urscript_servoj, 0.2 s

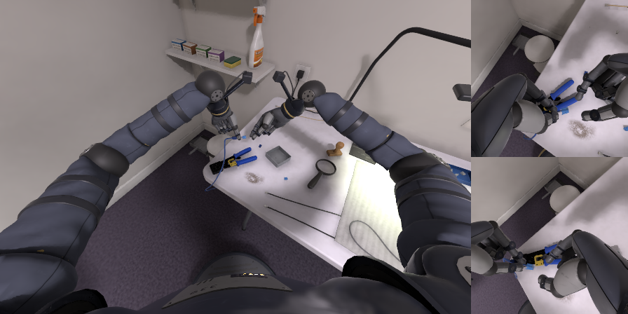R joints 61 46 -55 97 89 -72 67, 539 -116 915, -39 70 -60, 85 2 -53, 11, tips 15 28 124, 15 66 125, 7 43 71, -10 40 65, -22 38 58. L joints 71 13 -62 90 59 -94 89, 537 -56 918, -32 -40 -86, -89 -19 42, 0, tips 16 -40 124, 18 -51 126, 7 -45 63, -10 -43 56, -22 -42 51. Torso joints 615. Base. Head -6 52. Camera 125 -8 1319, 62 -6 -78, -10 -100 0
servoj([1.0626, 0.8110, -0.9652, 1.6944, 1.5531, -1.2501, 1.1656]) # right
rq_move(224) # right
set_thumb([0.015, 0.028, 0.124]) # right
set_index([0.015, 0.066, 0.125]) # right
set_middle([0.007, 0.043, 0.071]) # right
set_ring([-0.010, 0.040, 0.065]) # right
set_little([-0.022, 0.038, 0.058]) # right
servoj([1.2318, 0.2233, -1.0903, 1.5785, 1.0275, -1.6489, 1.5490]) # left
rq_move(255) # left
set_thumb([0.016, -0.040, 0.124]) # left
set_index([0.018, -0.051, 0.126]) # left
set_middle([0.007, -0.045, 0.063]) # left
set_ring([-0.010, -0.043, 0.056]) # left
set_little([-0.022, -0.042, 0.051]) # left
set_torso([0.615])
set_base([0.000, 0.000, 0.0000])
set_head([-0.0986, 0.9015])

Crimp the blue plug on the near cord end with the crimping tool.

servoj([1.0632, 0.8101, -0.9654, 1.6940, 1.5525, -1.2507, 1.1655]) # right
set_middle([0.007, 0.043, 0.073]) # right
set_ring([-0.010, 0.040, 0.066]) # right
set_little([-0.021, 0.039, 0.059]) # right
set_thumb([0.020, -0.058, 0.117]) # left
set_index([0.021, -0.030, 0.116]) # left
set_little([-0.021, -0.042, 0.051]) # left
set_base([0.000, 0.000, 0.0001])
